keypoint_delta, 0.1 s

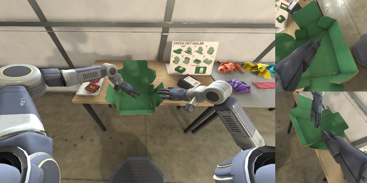R 192 459 303, -2 100 2, -63 -3 78, 30, tips 55 104 74, 27 144 96, 4 153 102, -17 142 101, -39 123 85. L -87 531 402, -22 96 -16, -92 -26 -29, 29, tips 56 -104 75, 27 -143 97, 4 -153 102, -17 -144 97, -41 -124 83. Base. Head 0 49. Camera 1401, 0 75 66, 100 0 0

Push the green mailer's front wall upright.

R501501502496500503502500496t501500501i500499500m500500500r499503496 L500501502501500499501500499t500500500i500500500m500500500r500500500l500500500 B536497511 E500500
